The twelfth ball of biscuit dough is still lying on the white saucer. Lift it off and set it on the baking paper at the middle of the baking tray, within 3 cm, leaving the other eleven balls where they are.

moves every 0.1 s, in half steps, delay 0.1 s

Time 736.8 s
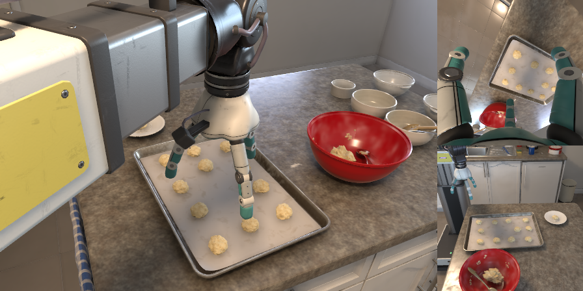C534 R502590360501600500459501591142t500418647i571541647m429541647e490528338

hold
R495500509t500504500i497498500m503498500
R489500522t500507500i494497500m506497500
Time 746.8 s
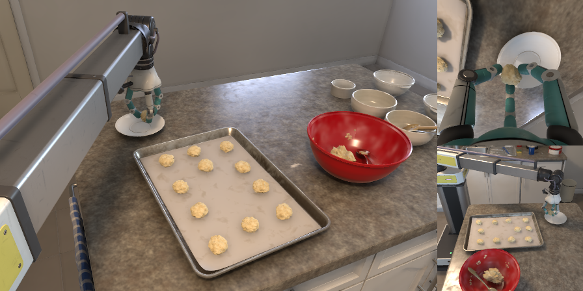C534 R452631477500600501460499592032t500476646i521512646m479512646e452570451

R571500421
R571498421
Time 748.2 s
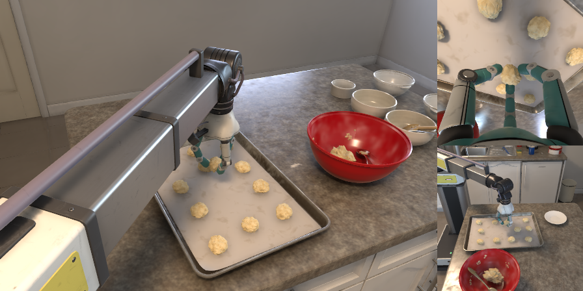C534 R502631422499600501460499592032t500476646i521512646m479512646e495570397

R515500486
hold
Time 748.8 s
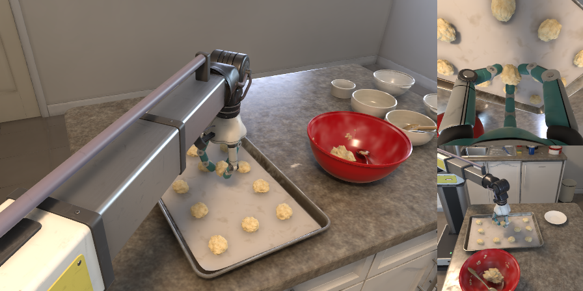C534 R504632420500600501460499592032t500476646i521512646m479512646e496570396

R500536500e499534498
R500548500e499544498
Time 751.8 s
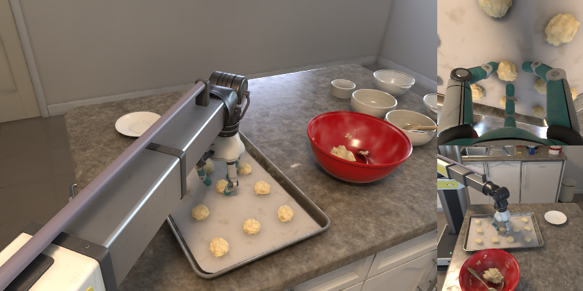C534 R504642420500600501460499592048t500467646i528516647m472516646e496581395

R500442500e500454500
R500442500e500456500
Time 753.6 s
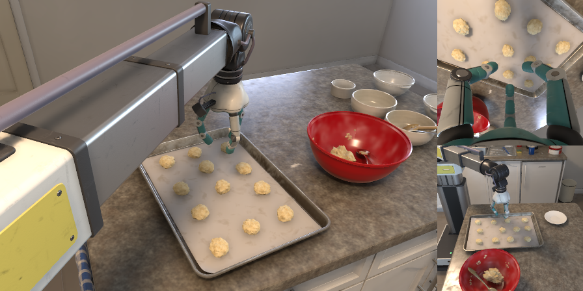C534 R504612420500600501460499592049t500467646i528516647m472516646e496550395

hold
hold
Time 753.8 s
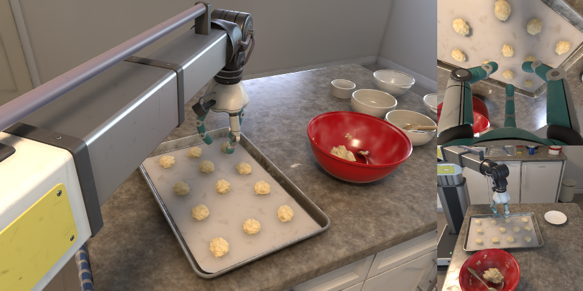C534 R504612420500600501460499592049t500467646i528516647m472516646e496550395

hold
hold
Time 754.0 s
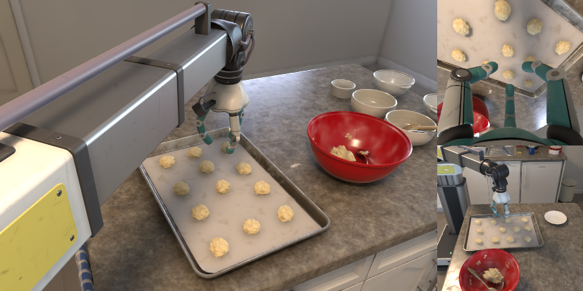C534 R504612420500600501460499592049t500467646i528516647m472516646e496550395

done
